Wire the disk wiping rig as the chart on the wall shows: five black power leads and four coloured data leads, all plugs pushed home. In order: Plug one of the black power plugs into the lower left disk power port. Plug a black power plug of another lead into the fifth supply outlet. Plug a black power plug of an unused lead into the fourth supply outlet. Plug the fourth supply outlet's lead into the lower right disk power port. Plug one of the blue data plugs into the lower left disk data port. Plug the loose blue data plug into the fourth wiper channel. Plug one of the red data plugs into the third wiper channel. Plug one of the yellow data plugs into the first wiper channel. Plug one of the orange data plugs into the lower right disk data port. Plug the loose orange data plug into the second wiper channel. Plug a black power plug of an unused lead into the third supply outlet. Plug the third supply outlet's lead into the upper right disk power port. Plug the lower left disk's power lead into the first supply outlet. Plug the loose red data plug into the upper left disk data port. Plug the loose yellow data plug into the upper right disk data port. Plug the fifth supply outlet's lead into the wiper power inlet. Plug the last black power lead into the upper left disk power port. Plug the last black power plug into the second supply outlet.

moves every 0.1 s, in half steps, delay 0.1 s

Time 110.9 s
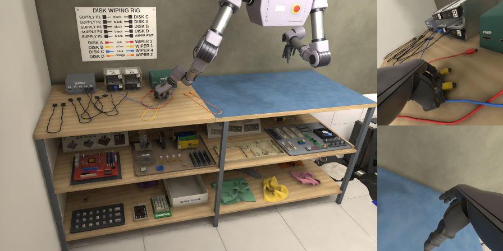C528 R676637762500600500509500600096t515488623i526605624m505606625r484606622l460602603e687607659 L467684677500598518599499510000t516457608i522444610m505457574r489460566l473462559e527591613

Lt500496500
hold
Lt500500499i500502499
Lt500497498i499505498m500500498r500500499l500500499
Lt501493496i500508496m500500497r500500497l500500497
Lt501492496i499509496m500500497
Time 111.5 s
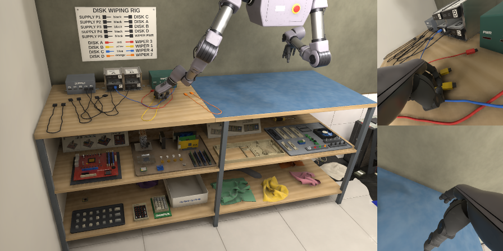C528 R676637762500600500509500600096t515488623i526605624m505606625r484606622l460602603e687607659 L466684677499598518599499510000t516457608i522444609m505457574r489460566l473462559e527591613

Lm500500497r500500497
Lm500500497r500500497l500500498
Lm500500497l500500498
Lm500500497r500500497l500500498
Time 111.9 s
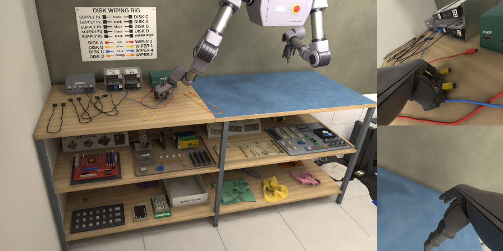C528 R676636762500600500509500600096t515488623i526605624m505606625r484606622l460602603e687607659 L466684677499598518599499510000t516456608i522446609m505456570r489460562l473462556e527591613

L500500500m500500497r500499497l500499498
L500486500m500500497l500499498
L501472503500498500500t501493496i500506496m500500497r500499498l500499498
L501468514500486500500t501496498i500504498r500499498l500499498
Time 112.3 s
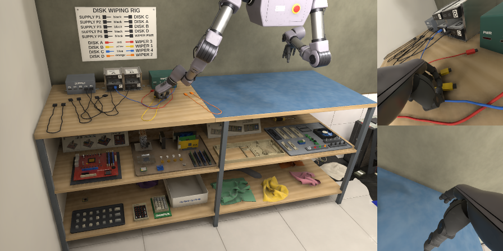C528 R676636762500600500509500600096t515488623i526605624m505606625r484606622l460602603e687607659 L467683677500598518599499510000t516456608i522446610m505456566r488459558l473462553e527590613

L501474524500474500500t500497498i500503498m500499498r500499499
L505480534500468500500t500496498i500504498m500499500
L503484537500464500500m500499500
L503484537498462499500t501494497i500505497r500499500l500499500
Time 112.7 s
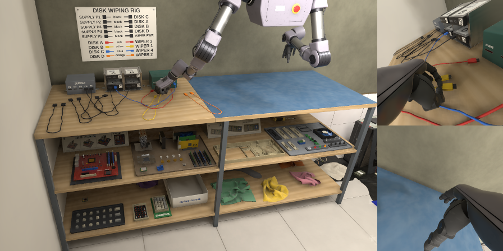C528 R676636762500600500509500600096t515488623i526605624m505606625r484606622l460602603e687607659 L467677682496598518596499526000t516457608i522445610m505456564r488458557l472461552e526592615

L504484540498462499500t501495498m500500499
L503488537500464500500t501494497r500499499
L502490534500468500500i500506497l500500499
L502494523500480500500
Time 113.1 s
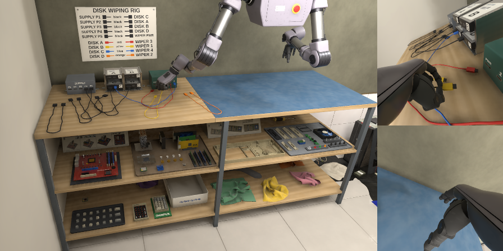C528 R676636762500600500509500600096t515488623i526605624m505606625r484606622l460602603e687607659 L467674690492598516585498552000t516456608i522445610m505455563r488457556l472460552e529599626

Lt501495498i500505498
Lt500497498i500503498r500501501
Lt500496498m500500501l500500501
Li500504498r500501502
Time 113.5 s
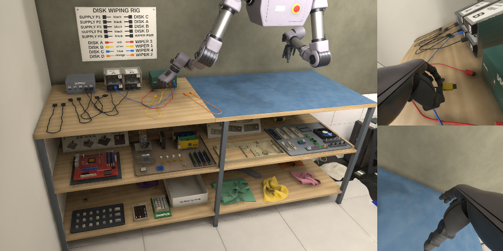C528 R676637762500600500509500600096t515488623i526605624m505606625r484606622l460602603e687607659 L468673693491598515580498560000t516456608i522445610m505455563r488457556l472460551e530602631

Lm500500502l500501502
hold
hold
L497504517502498501500
L495510535503496502500
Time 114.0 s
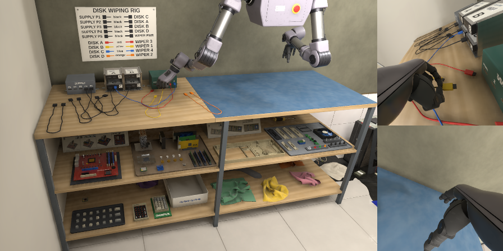C528 R676636762500600500509500600096t515488623i526605624m505606625r484606622l460602603e687607659 L468673693491598515580498559000t516456608i522445610m505455565r488458558l472461553e530602631

L494514548505494503500
L493514550506494501500
L491508546504496500500
L489502540
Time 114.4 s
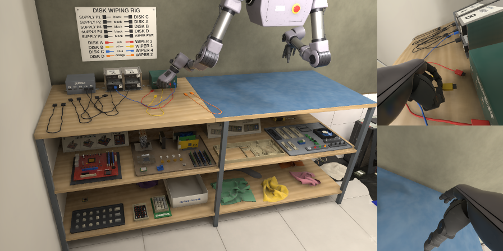C528 R676636762500600500509500600096t515488623i526605624m505606625r484606622l460602603e687607659 L466676702489598518578497562000t516456608i522445610m505455565r488458558l473461553e532605641

L494500529
L496500521
L495500516
L495498516
